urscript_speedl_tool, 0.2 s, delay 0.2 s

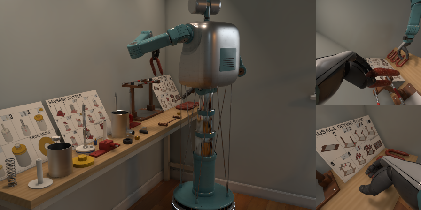R 215 450 2569, -75 64 -13, 0 20 98, 38, tips 15 20 125, 21 73 125, 4 73 126. L -20 123 2425, -2 95 30, -47 26 -84, 20, tips 15 -29 124, 20 -64 125, 4 -64 125. Base. Camera 1376, 0 20 98, 100 0 0

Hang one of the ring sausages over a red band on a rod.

speedl(in_tool([0.025, 0.053, 0.019, -0.46, -0.43, 0.29]), a=5) # right
rq_move(154) # right
set_thumb([0.000, 0.000, 0.000]) # right
set_index([0.000, 0.000, 0.000]) # right
set_middle([0.000, 0.000, 0.000]) # right
speedl(in_tool([-0.149, 0.102, -0.001, -0.28, -0.20, 0.04]), a=5) # left
rq_move(242) # left
set_thumb([0.000, 0.000, 0.000]) # left
set_index([0.000, 0.000, 0.000]) # left
set_middle([0.000, 0.000, 0.000]) # left
set_base([0.000, 0.000, 0.00])
